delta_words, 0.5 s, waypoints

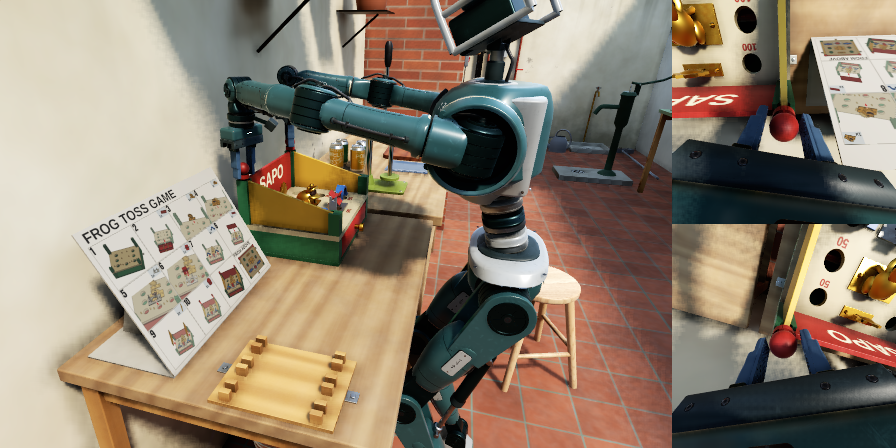R -151 317 1399, -1 100 0, 26 0 -97, 42. L -241 326 1076, -3 100 0, -51 -1 -86, 42. Base. Camera 563, 0 40 91, 100 -1 0

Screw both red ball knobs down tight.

R right 1 tipaway 0 open 5 L left 1 tipaway 0 open 4 B500500500
